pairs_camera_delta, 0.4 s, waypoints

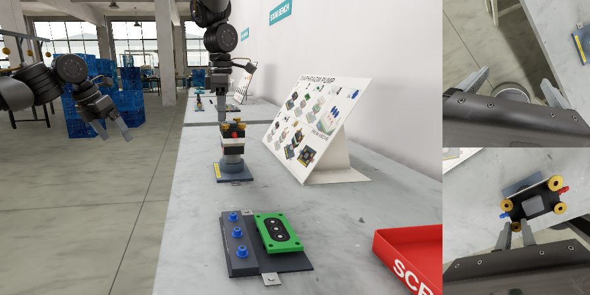R 2 -92 763, 2 96 30, -9 30 -95, 21. L -307 -33 758, 34 78 52, 80 5 -59, 110. Base. Camera 298, -2 -96 -29

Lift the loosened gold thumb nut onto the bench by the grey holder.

R: position x=+5 y=-22 z=-23 rotation rx=+0.2 ry=+10.9 rz=+3.4 grip=-20 | L: position x=-1 y=-1 z=+0 | base forward=+0 left=+0 turn_left=+0.0
